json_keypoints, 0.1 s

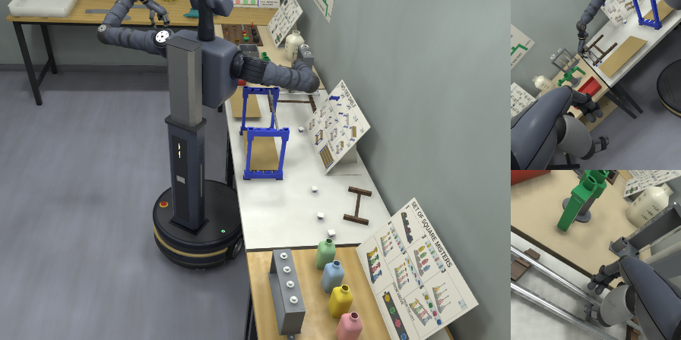R 666 -181 32, 0 0 -100, 86 52 0, 20, tips 15 29 125, 24 64 126, 6 64 126, -10 40 66, -21 39 60. L 330 469 338, 0 0 -100, -42 91 -1, 28, tips 15 -26 124, 23 -68 125, 7 -68 126, -10 -40 66, -21 -39 60. Base. Camera -1436 -950 1222, 71 31 -63, 46 -88 8
{"right": {"points": [666.3, -180.6, 151.8, 649.2, -190.9, 31.9, 683.3, -170.2, 31.8], "thumb": [15.0, 29.4, 124.7], "index": [24.0, 64.3, 126.1], "middle": [6.5, 64.2, 125.7], "ring": [-10.4, 39.8, 66.0], "little": [-21.2, 39.4, 59.7]}, "left": {"points": [329.1, 469.9, 458.3, 319.6, 490.9, 338.2, 339.5, 447.8, 338.5], "thumb": [15.4, -25.7, 124.4], "index": [23.5, -68.2, 125.0], "middle": [6.6, -68.1, 125.5], "ring": [-9.7, -40.3, 65.8], "little": [-21.3, -38.8, 59.7]}, "base": [0.0, 0.0, 0.000]}

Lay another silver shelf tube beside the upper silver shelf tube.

{"right": {"points": [666.3, -180.5, 145.7, 649.3, -190.8, 25.7, 683.5, -170.1, 25.7], "thumb": [15.2, 30.0, 124.7], "middle": [6.5, 63.7, 125.7], "ring": [-10.4, 39.9, 65.9], "little": [-20.7, 39.4, 59.9]}, "left": {"points": [328.8, 469.9, 458.4, 319.3, 490.9, 338.3, 339.2, 447.8, 338.6], "thumb": [15.8, -25.6, 124.4], "index": [23.4, -68.0, 125.0], "middle": [7.3, -68.4, 125.5], "ring": [-9.8, -40.4, 65.6], "little": [-20.7, -39.0, 59.1]}, "base": [0.1, 0.0, 0.000]}
